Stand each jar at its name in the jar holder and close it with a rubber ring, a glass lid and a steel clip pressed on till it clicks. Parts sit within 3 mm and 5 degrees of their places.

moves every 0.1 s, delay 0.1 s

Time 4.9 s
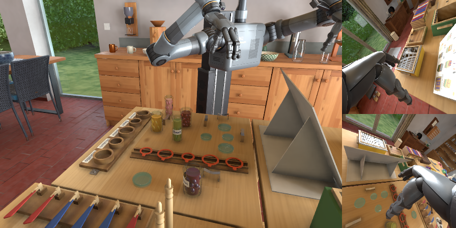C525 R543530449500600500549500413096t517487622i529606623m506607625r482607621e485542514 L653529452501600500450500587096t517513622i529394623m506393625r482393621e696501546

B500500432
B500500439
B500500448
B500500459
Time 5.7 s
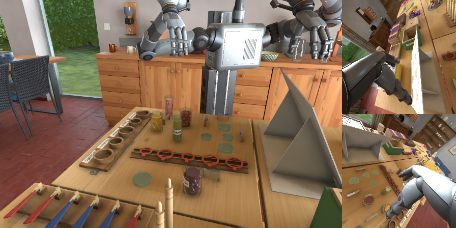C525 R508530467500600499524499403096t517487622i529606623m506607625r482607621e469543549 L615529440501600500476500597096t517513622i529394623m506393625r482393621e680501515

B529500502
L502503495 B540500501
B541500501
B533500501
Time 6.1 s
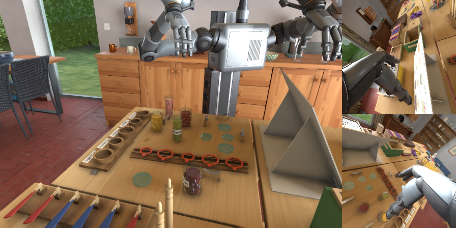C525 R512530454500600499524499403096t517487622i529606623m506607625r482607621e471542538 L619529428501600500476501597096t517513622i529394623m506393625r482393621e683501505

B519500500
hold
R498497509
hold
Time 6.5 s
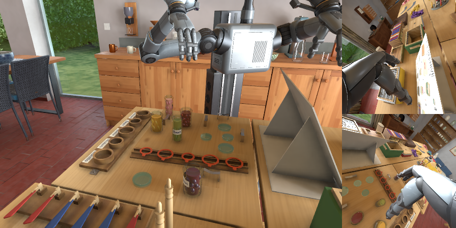C525 R514530446500600500524500403096t517487622i529606623m506607625r482607621e474542528 L621529420500600500475500597096t517513622i529394623m506393625r482393621e685501496

hold
hold
hold
hold
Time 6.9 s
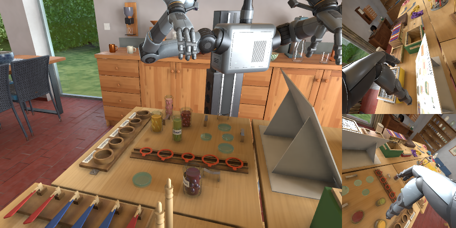C525 R513530447500600500524500403096t517487622i529606623m506607625r482607621e474542529 L621529420501600500476500597096t517513622i529394623m506393625r482393621e685501497

hold
hold
hold
R500497499e500497500 L501497499e500497500
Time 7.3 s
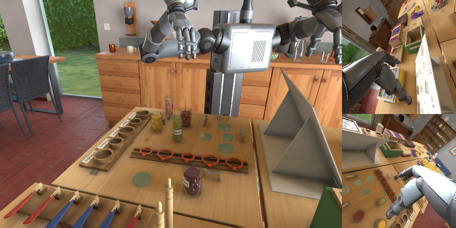C525 R513530447500600499524499403096t517487622i529606623m506607625r482607621e474542529 L621529421501600500476500597096t517513622i529394623m506393625r482393621e685501497

R500489500e500489500 L500489500e500489500
R500481501e500481500 L500481501e500481500
R500478501e500478500 L500478501e500478500
R500480501e500480500 L500480501e500480500
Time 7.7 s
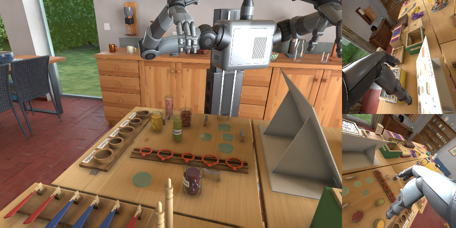C525 R513524447500600499524499403096t517487622i529606623m506607625r482607621e474538529 L621523421501600500476500597096t517513622i529394623m506393625r482393621e685496497

R501486500e500485501 L500486500e500485500
R501494499 L500494499
hold
L500500500
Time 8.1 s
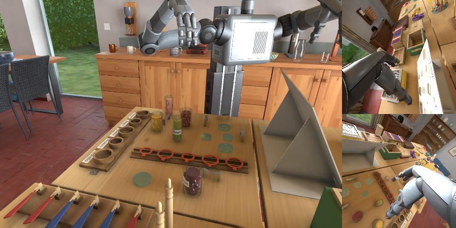C525 R513519447500600500524499403096t517487622i529606623m506607625r482607621e473531529 L621518421501600500475500597096t517513622i529394623m506393625r482393621e685490497

hold
R500499501
hold
Rr500498500
Rr502475501
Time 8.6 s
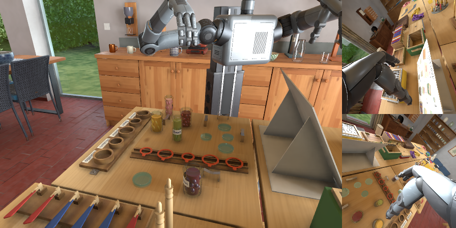C525 R513519447500600499524499403096t517487622i529606623m506607625r482607621e473531529 L621518421501600500476500597096t517513622i529394623m506393625r482393621e685490497

Rr505446485
Rr504442459
Rr502464447
Rr500488467
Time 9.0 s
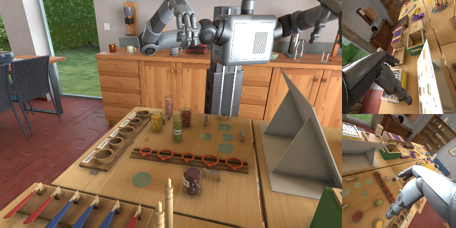C525 R513519447500600499524499403096t517487622i529606623m506607625r487552604e473531529 L621518421501600500476500597096t517513622i529394623m506393625r482393621e685490497

hold
Rr500500495
R499500499t500503501i500497501m500497500
R498500498500499500500t500508502i499492501m500491500
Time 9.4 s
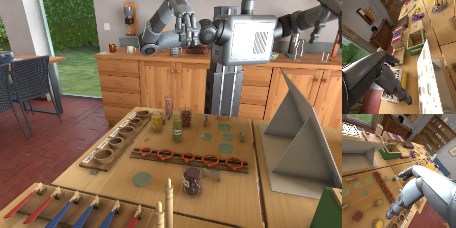C525 R513519447500600499524499403096t517487622i529606623m506607625r487540570e473531529 L621518421501600500476500597096t517513622i529394623m506393625r482393621e685490497

R496504495500498500500t500512502i499489501m500488500
R493516491500496500500t500510501i499488500m500488500
R490529488500494500500t500511500i499489500m500488500
R489539486500492500500t500509500i500496500m500495500
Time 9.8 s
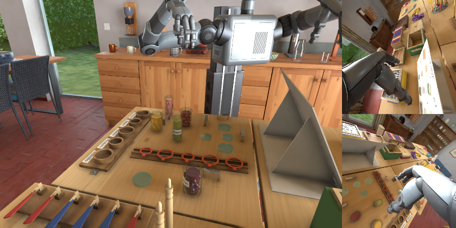C525 R512522445500600500527500404079t517499624i528594625m506595625r487540567e474533529 L621518421501600500476500597096t517513622i529394623m506393625r482393621e685490497

R489544486500491500500t500503500i500496500m500495500
R493548491500490500500t500503500
R497548496500489500500t500508500i500495500m500495500r500500499e505518515
R499549498499489500500t500500499i500499500m500499500r500499500e505515516
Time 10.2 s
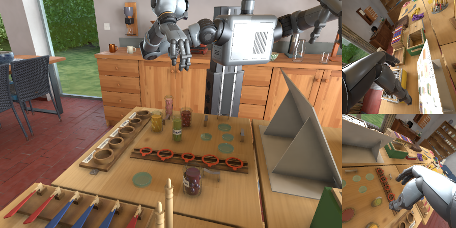C525 R507541440500600500540500408065t517506624i527587625m506587625r487540567e475540534 L621518421501600500476500597096t517513622i529394623m506393625r482393621e685490497

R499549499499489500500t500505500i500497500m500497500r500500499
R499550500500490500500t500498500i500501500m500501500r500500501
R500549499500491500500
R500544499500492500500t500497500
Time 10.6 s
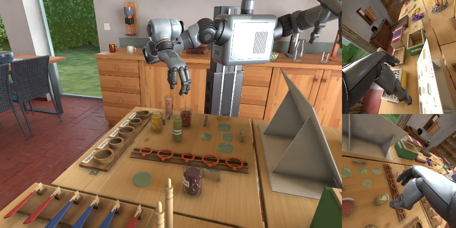C525 R506563439500600500554500416057t517510624i527584625m506584625r487540566e478547540 L621518421501600500476500597096t517513622i529394623m506393625r482393621e685490497

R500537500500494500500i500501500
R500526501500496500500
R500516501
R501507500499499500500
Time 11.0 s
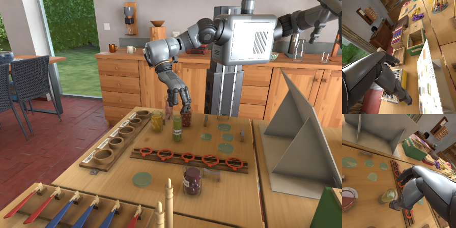C525 R506579439500600500562500422062t517508624i527586625m506586625r487540567e480551542 L621518421501600500476500597096t517513622i529394623m506393625r482393621e685490497

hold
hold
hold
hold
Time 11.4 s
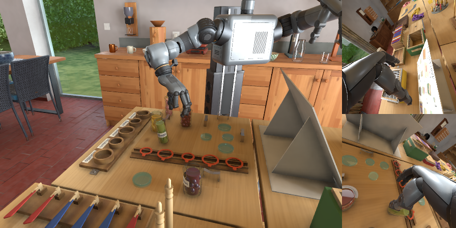C525 R506581438500600500563500422062t517508624i527586625m506586625r487540567e480552542 L621518421501600500476500597096t517513622i529394623m506393625r482393621e685490497

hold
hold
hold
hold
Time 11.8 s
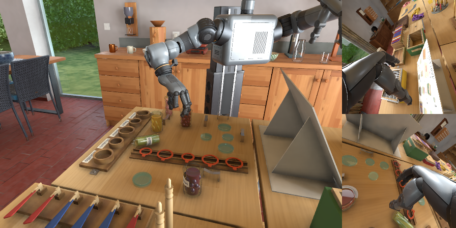C525 R506581438500600500563500422062t517508624i527586625m506586625r487540567e480551542 L621518421501600500476500597096t517513622i529394623m506393625r482393621e685490497

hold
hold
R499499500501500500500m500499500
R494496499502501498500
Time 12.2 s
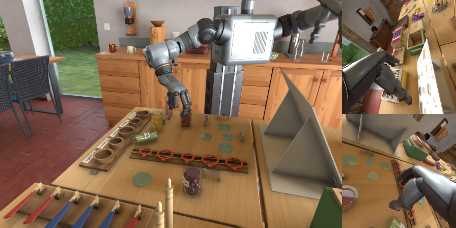C525 R506581439500600500563500422062t517508624i527586625m506586625r487540567e480551542 L621518421501600500476500597096t517513622i529394623m506393625r482393621e685490497

R488494497503502496500t500509500i500495500m500495500r500500498
R478496494505504493500t500501500i500498500m500498500r500500499
R470498492508506490500t500505500i500497500m500496500
R467501491510507488500t500499500i500500499m500501500r500500501
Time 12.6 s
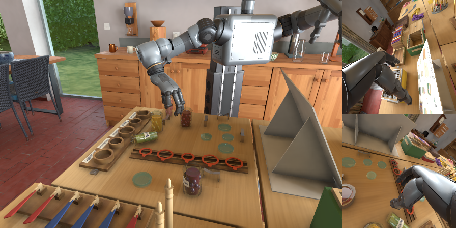C525 R499579437508600506559500419055t517511624i527583625m506582625r487540566e479551540 L621518421501600500476500597096t517513622i529394623m506393625r482393621e685490497

R466503491510508486500i500500499m500501500
R465504491510508485500i500501500
R465504491509508485500
R463506491509508486500
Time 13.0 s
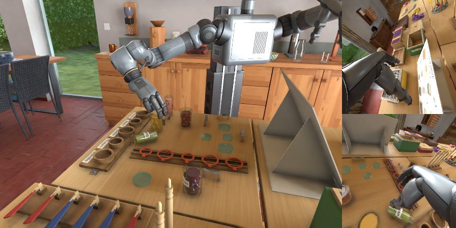C525 R485580434531593518550500413055t517511624i527583624m506583625r487540567e479550531 L621518421501600500476500597096t517513622i529394623m506393625r482393621e685490497

R463510491508508487500
R472521493505506490500
R484532497503503494500
R493531499
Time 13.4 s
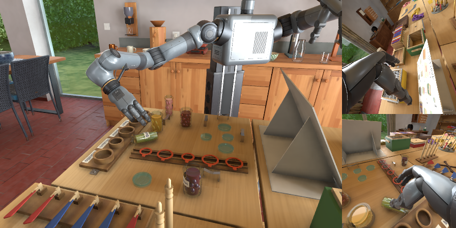C525 R473587431549584523541500409056t517511624i527583625m506583625r487540567e481548519 L620518421501600500476500597096t517513622i529394623m506393625r482393621e685490497

R498521500
R500511500
hold
hold
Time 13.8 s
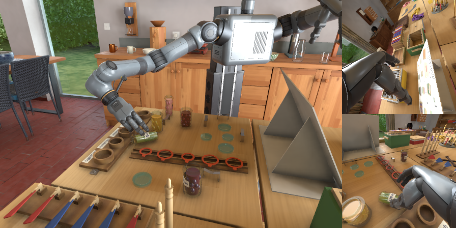C525 R472595431550583523541500409056t517511624i527583625m506583625r487540567e483551515 L621518421501600500476500597096t517513622i529394623m506393625r482393621e685490497

hold
hold
R500504502499500502500
R500509504498499504500e497500507
R500515505497498505500
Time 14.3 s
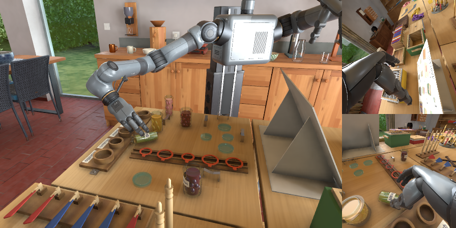C525 R472596431548585522541501409056t517511624i527583625m506583625r487540567e483551516 L621518421501600500476500597096t517513622i529394623m506393625r482393621e685490497

R500520504497497506500
R500521503498498504500
R500517501
R500512500
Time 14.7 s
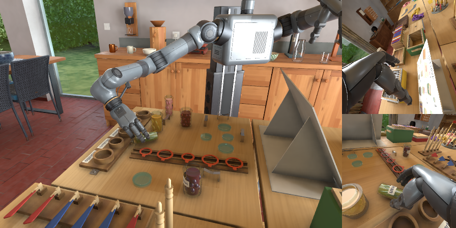C525 R472604433542588521544500410056t517511624i527583625m506583625r487540567e483553519 L621518421501600500476500597096t517513622i529394623m506393625r482393621e685490497

R500508500
R500504500
hold
hold
hold
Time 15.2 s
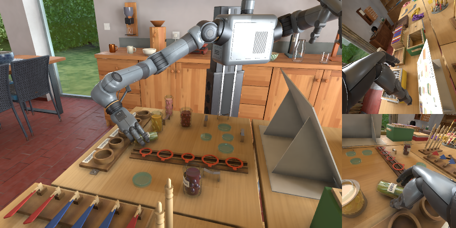C525 R472607432542588521544500410056t517511624i527583625m506583625r487540566e484554518 L621518421501600500476500597096t517513622i529394623m506393625r482393621e685490497

Rt500504500i500495500m500495500
hold
Rt500504500i500495500m500495500
Rt500504500i500495500m500495500
Rt500504500i500495500m500495500
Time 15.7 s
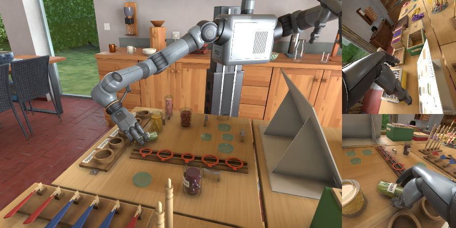C525 R472607432542589521544500410046t517515624i526578625m506577625r487540566e484554518 L621518421501600500476500597096t517513622i529394623m506393625r482393621e685490497

Rt500504500i500495500m500495500
Rt500504500i500495500m500495500
Rt500500499i500495500m500495500
Ri500495500m500499500
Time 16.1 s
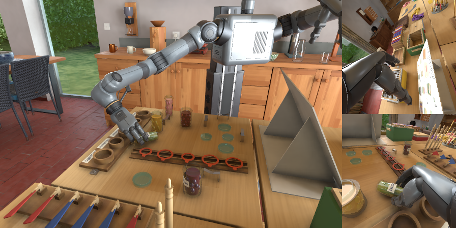C525 R472607432542589521544500410037t517518624i526572625m506572625r487540566e484554518 L621518421501600500476500597096t517513622i529394623m506393625r482393621e685490497

Rt500507499i500498500m500497499
Rt501519496i500494498m500492497r500500498
Rt502529493i499489497m500488495r500500497
Rt503530492i499487497m500486495
Ri499486497r500500497
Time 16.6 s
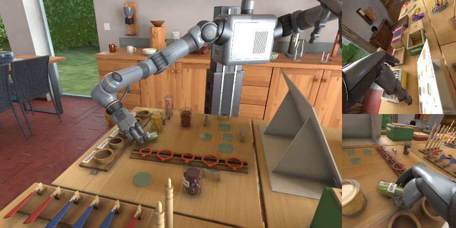C525 R472607433542588521544500410034t517520623i526570624m506571624r487540565e484554518 L621518421501600500476500597096t517513622i529394623m506393625r482393621e685490497

Ri499486496r500500497
Rr500500497
Rr500500497
hold
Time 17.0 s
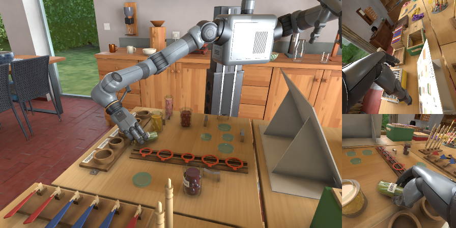C525 R472607433542588521544500410033t517521623i526570624m506571624r487540561e484554518 L621518421501600500476500597096t517513622i529394623m506393625r482393621e685490497

Rm500486495r500501497
hold
hold
Rr500501499
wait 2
R501497500
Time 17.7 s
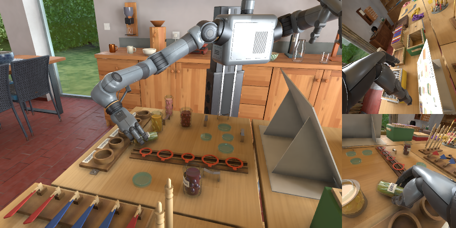C525 R472607433542588521544500410033t517520623i526570624m506571624r487542557e484554518 L621518421501600500476500597096t517513622i529394623m506393625r482393621e685490497

R501492500
R500482500
R500470501
R501464501499501502500
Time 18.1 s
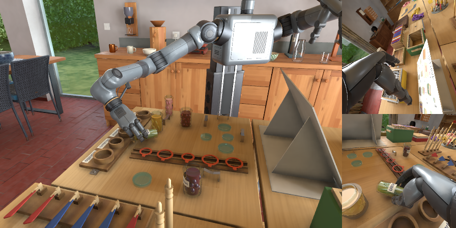C525 R472602432542588521544500410033t517521623i526570624m506571624r487542557e483553519 L620518421501600500476500597096t517513622i529394623m506393625r482393621e685490497

R501463501496502507500
R504468501494502512500
R510474502493503515500
R516483502493504516500
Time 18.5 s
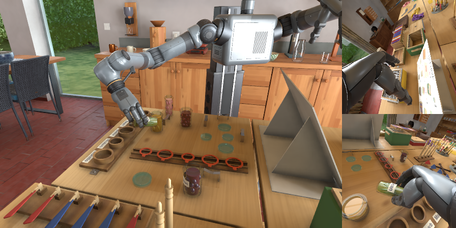C525 R472588432530594514541501409033t517521623i526570624m506571624r487542557e480549527 L620518421501600500476500597096t517513622i529394623m506393625r482393621e685490497

R521491503492504516500
R524497503492503516500
R524499502493503517500
R523500502493503517500
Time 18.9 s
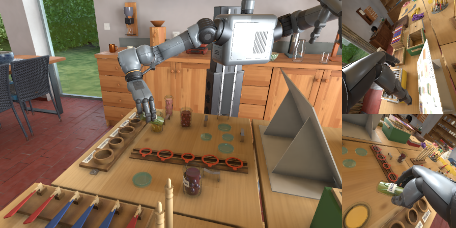C525 R480585433505600502536500407033t517521623i526570624m506571624r487542557e479549540 L621518421501600500476500597096t517513622i529394623m506393625r482393621e685490497

R522499502493503517500
R522500502494504517500
R522500502494504517500
R521500502494503517500
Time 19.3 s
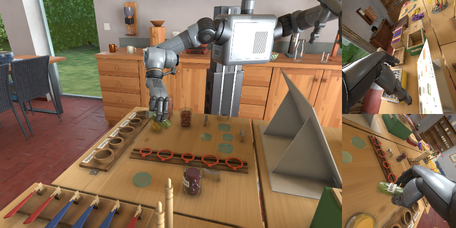C525 R489585433479598494530501405033t517521623i526570624m506571624r487542557e479549546 L621518421501600500476500597096t517513622i529394623m506393625r482393621e685490497

R520500502494503517500
R520500501494504518500
R521500501495504518500e499501488
R521500501495503518500
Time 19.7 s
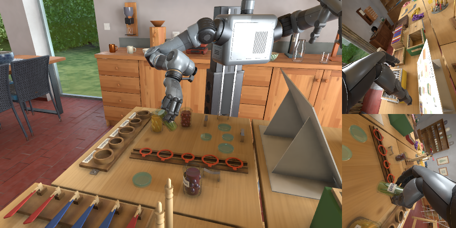C525 R496585434457590489525500403033t517521623i526570624m506571624r487542557e480551546 L621518421501600500476500597096t517513622i529394623m506393625r482393621e685490497

R522501501496503518500
R522501501496504518500
R523501501496504518500
R522505501496503518500
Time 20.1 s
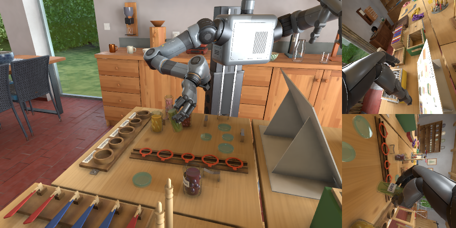C525 R506585434431572487519500402033t517521623i526570624m506571624r487542557e480552537 L621518421501600500476500597096t517513622i529394623m506393625r482393621e685490497

R520511500496503519500
R515519500497503515500
R508525500499502509500
R503525501500501504500
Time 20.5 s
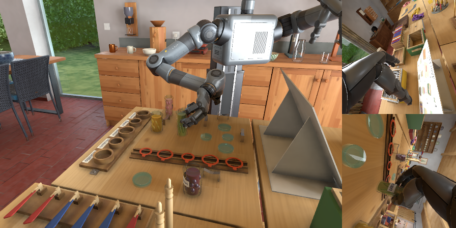C525 R513591434416552487515499401033t517521623i526570624m506571624r487542557e484557525 L621518421501600500475500597096t517513622i529394623m506393625r482393621e685490497

R500517501
R500510501
R500506501
R500503500
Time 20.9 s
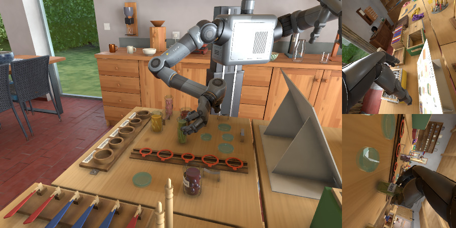C525 R513598434414550488514500401033t517521623i526570624m506571624r487542557e486560524 L620518421501600500476500597096t517513622i529394623m506393625r482393621e685490497

hold
hold
R500501501500500501500t504522495i499490498m500489497r500501500
Rt501508499i500497499m500496499r500501500
R500501500500500500500t500499500i500501500m500501500r500499500
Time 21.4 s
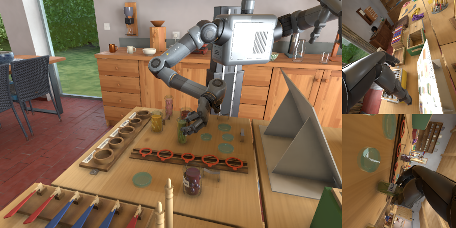C525 R513598434414550488514500401033t516520623i526570624m506571625r486542557e486561524 L621518421501600500476500597096t517513622i529394623m506393625r482393621e685490497

Rt500499500i500501500r500499500
Rt500499500i500502500m500502500
Rt500498500i500502500m500502500
Rt500495500i501505500m500506500r500500502
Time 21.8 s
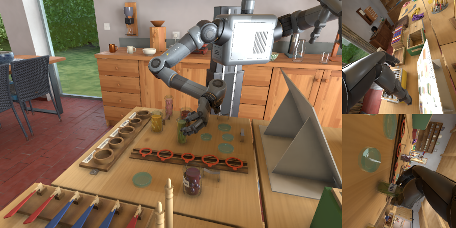C525 R513598434414550488514500401038t516518624i526572624m506573625r487542557e486561525 L621518421501600500476500597096t517513622i529394623m506393625r482393621e685490497

Rt501491500i501511500m500510500r500499505
Rt501491500i501512500m500511500r500498506
Rr500499506
Rr500500505
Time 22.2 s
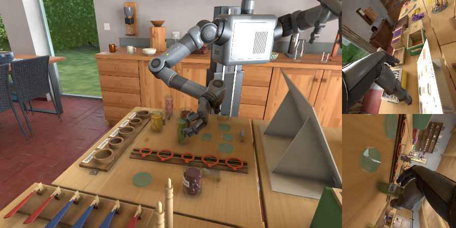C525 R513598434414550488514500401056t517510624i527582625m506583625r487541561e486561525 L621518421501600500476500597096t517513622i529394623m506393625r482393621e685490497

hold
Rr500500502
hold
Rr500500501
hold
Rr500500501
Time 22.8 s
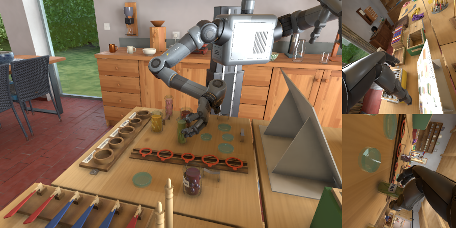C525 R513598434414550488514500401062t517507624i527586624m506586625r487540567e486561524 L621518421501600500476500597096t517513622i529394623m506393625r482393621e685490497

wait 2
R500496500
R500490500e497494497
R500482500
R500476500r500500499
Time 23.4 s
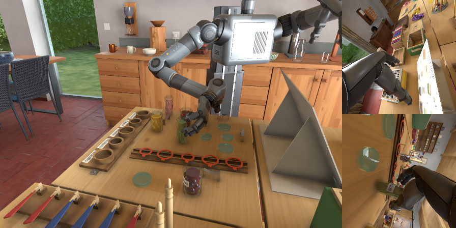C525 R513596434414550488514500401062t517507624i527586624m506586625r487540567e486560524 L621518421501600500476500597096t517513622i529394623m506393625r482393621e685490497

R500474501501500497500
R500476500501500494500
R499483500502500489500
R498490500503500484500
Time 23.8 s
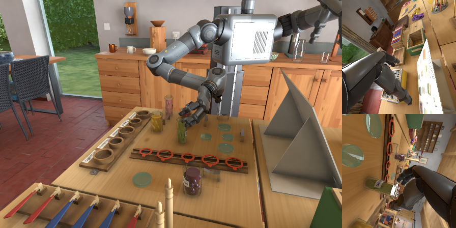C525 R513586434416554488514500401062t517507624i527586624m506586625r487540566e484557524 L621518421501600500476500597096t517513622i529394623m506393625r482393621e685490497

R498494500503500483500
R499495500502500483500
R499495500502500483500
R498495500503500483500
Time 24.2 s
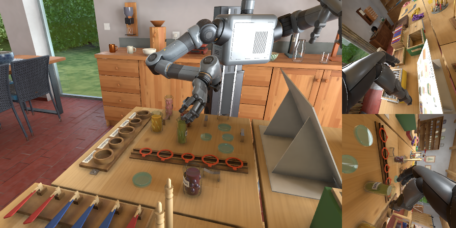C525 R513584434432573490514500401062t517507624i527586624m506586625r487540566e483557530 L621518421501600500476500597096t517513622i529394623m506393625r482393621e685490497

R498495499503500482500
R498495499502501482500e502505510
R498495500502500483500
R497496500503500483500
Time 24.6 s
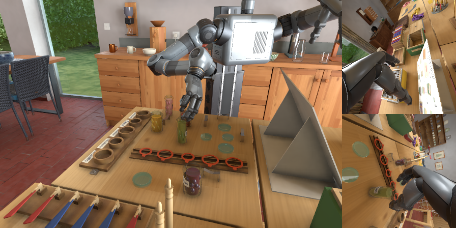C525 R513582434454589493514500401062t517507624i527586624m506586625r487540566e484559535 L621518421501600500476500597096t517513622i529394623m506393625r482393621e685490497

R497496500503500483500
R497496500503500483500
R497496500503500483500
R498496501503500484500
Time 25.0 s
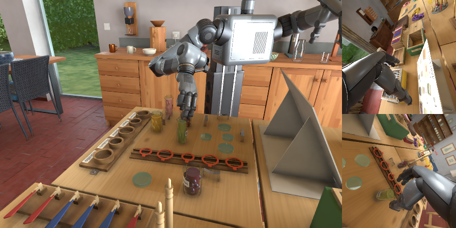C525 R512581434479598497514500401062t517507624i527586624m506586625r487540566e486562538 L621518421501600500476500597096t517513622i529394623m506393625r482393621e685490497

R498497501502500487500
R498498501501500491500
R499499501501500495500
hold
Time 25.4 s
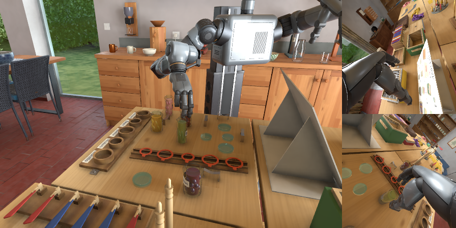C525 R512580434498600500515500401062t517507624i527586624m506586625r487540566e488565539 L621518421501600500476500597096t517513622i529394623m506393625r482393621e685490497

hold
hold
hold
R500498500500499500500
R500495500500496500500
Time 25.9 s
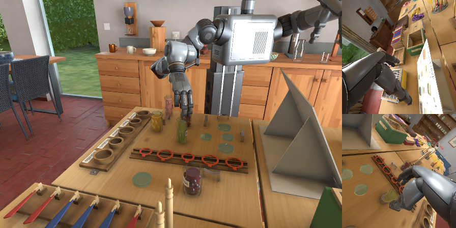C525 R512580435500600500515500401062t517507624i527586624m506586625r487540566e488565539 L621518421501600500476500597096t517513622i529394623m506393625r482393621e685490497

R499493500500493500500
R499493499500490500500
R498498498500487500500
R497504497500485500500
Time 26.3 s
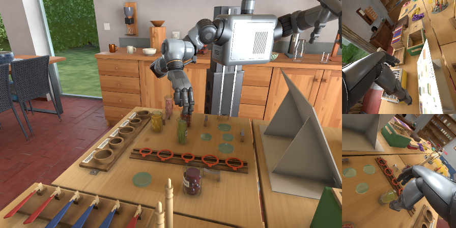C525 R512577434500600500526500404062t517507624i527586624m506586625r487540566e487564538 L621518421501600500476500597096t517513622i529394623m506393625r482393621e685490497

R498508498500486500500
R499508500500488500500
R500507500500491500500
R500505500500495500500
